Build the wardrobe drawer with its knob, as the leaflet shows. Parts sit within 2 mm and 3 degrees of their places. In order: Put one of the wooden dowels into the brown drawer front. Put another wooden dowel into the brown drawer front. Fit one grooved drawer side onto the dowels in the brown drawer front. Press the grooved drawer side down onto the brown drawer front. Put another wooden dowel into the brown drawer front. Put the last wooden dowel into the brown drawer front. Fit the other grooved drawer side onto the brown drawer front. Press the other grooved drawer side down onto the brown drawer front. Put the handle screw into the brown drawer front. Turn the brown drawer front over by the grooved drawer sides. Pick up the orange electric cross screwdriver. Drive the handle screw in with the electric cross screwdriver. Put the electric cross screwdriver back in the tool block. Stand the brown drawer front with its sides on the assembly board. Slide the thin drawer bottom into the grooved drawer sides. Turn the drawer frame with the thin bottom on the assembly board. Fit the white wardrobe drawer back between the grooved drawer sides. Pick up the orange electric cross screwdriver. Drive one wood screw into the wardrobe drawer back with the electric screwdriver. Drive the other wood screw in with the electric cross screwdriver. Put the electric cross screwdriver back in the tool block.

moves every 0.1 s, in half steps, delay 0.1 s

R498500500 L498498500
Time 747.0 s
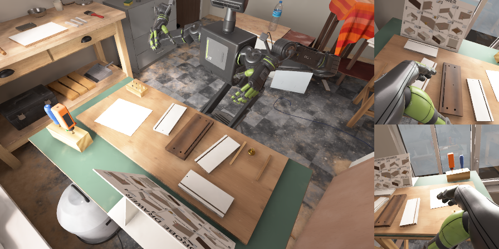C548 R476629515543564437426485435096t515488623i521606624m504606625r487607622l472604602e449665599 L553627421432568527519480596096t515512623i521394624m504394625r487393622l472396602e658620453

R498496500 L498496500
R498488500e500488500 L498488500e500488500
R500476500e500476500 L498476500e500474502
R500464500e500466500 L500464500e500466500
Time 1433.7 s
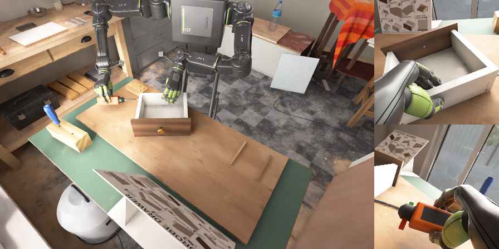C548 R407674454527580446490447416035t506520624i522569625m504571625r490543556l478542551e388603558 L476671459459591493497506600008t514463623i524440625m503440625r488417622l470415610e565622455

R526502498
hold
hold
hold
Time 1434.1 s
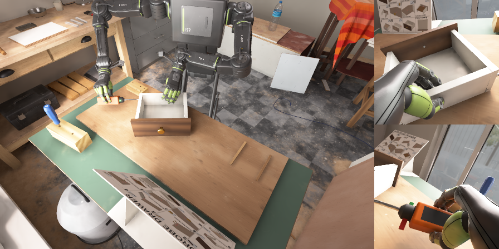C548 R407674454527580446490447416035t506520624i522569625m504571625r490543556l478542551e388603558 L476671459459591493497506600008t514463623i524440625m503440625r488417622l470415610e565622455

hold
R526502500
L480514502
hold
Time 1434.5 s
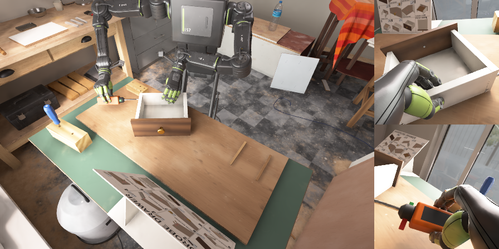C548 R407674454527580446490447416035t506520624i522569625m504571625r490543556l478542551e388603558 L476671459459591493497506600008t514463623i524440625m503440625r488417622l470415610e565622455

hold
hold
hold
hold
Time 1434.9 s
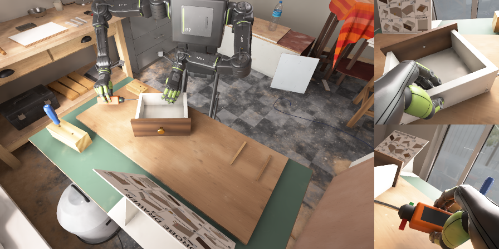C548 R407674454527579446490446416035t505520624i522569625m504571625r490543556l478542551e388603558 L476671459459591493497506600008t513463623i524440625m503440625r488417622l470415610e564622455

hold
hold
hold
R528504498
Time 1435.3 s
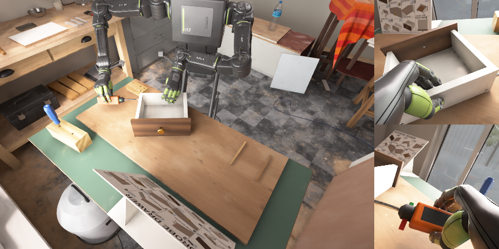C548 R407674454527579446490446416035t505520624i522569624m504571625r490543556l478542551e388603558 L476671459459591493497506600008t513463623i524440625m503440625r488417622l470415610e564622455

L480512502
hold
hold
hold
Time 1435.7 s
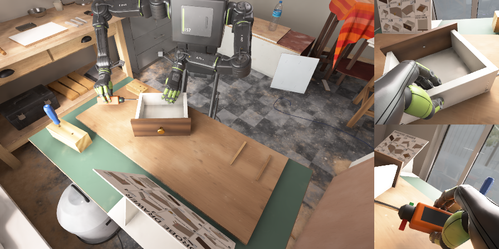C548 R407674454527579445489446416035t505520624i522569624m504571624r490543556l478542551e388603558 L476671459459591493497506600008t513463623i524440625m503440625r488417622l470415610e564622455

hold
hold
hold
hold
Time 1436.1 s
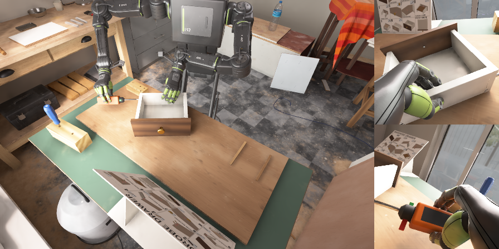C548 R407674454527579445489446416035t505520624i522569624m504571624r490543556l478542551e388603558 L476671459459591493497506600008t513463623i524440625m503440625r488417622l470415610e564622455

hold
L480512502
hold
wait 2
R526504500
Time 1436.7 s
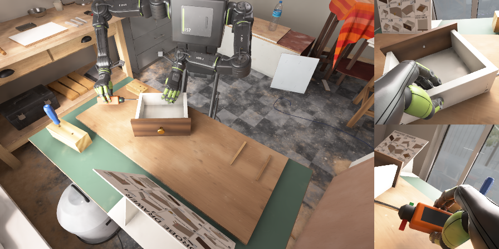C548 R407674454527579445489446416035t505520624i522569624m504571624r490543556l478542551e388603558 L476671459459591493497506600008t513463623i524440625m503440625r488417622l470415610e564622455

L482512502
R522502500 L484510502
R520502498
R518502498 L486508502
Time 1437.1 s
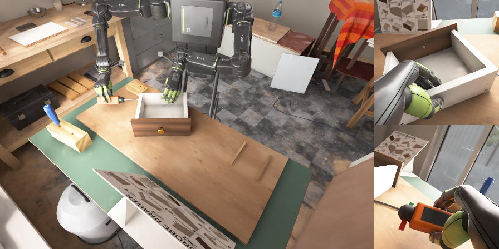C548 R407674454527579446490446416035t505520624i522569624m504571624r490543556l478542551e388603558 L476671459459591493497506600008t513463623i524440625m503440625r488417622l470415610e564622455

R514500498 L488508502
R512498498 L488508502
R510498498 L490506502
R508498500 L492506502
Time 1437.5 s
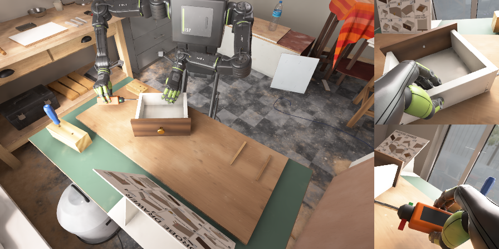C548 R407674454528580447490447416035t506520624i523568624m504571624r490543556l478542551e388603558 L476671459459591494497506600008t513463623i524440625m503440625r488417622l470415610e565622455

R504498500 L494504502
R502496500 L496504502
R498496500 L498502502
R494496500 Le498494498
